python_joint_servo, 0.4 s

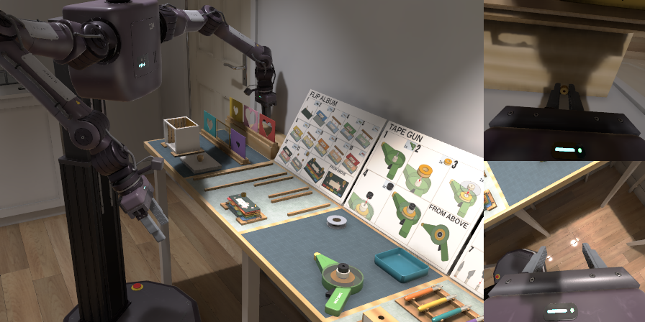R joints 27 109 -71 119 -15 1 -99, 372 -431 146, 47 17 -87, 35 -94 0, 71. L joints 74 82 -118 54 -47 20 117, 312 719 60, 6 6 -100, -71 71 0, 15. Torso joints 820. Camera 899 -1435 771, -29 88 -38, 95 31 0
right.servo_j([0.469, 1.906, -1.236, 2.082, -0.266, 0.017, -1.725])
right.gripper.move(0.071)
left.servo_j([1.296, 1.440, -2.058, 0.943, -0.815, 0.347, 2.034])
left.gripper.move(0.015)
torso.move(0.820)

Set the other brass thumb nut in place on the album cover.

right.servo_j([0.469, 1.907, -1.237, 2.083, -0.265, 0.018, -1.725])
left.servo_j([1.359, 1.496, -2.021, 1.006, -0.891, 0.264, 1.993])
left.gripper.move(0.013)
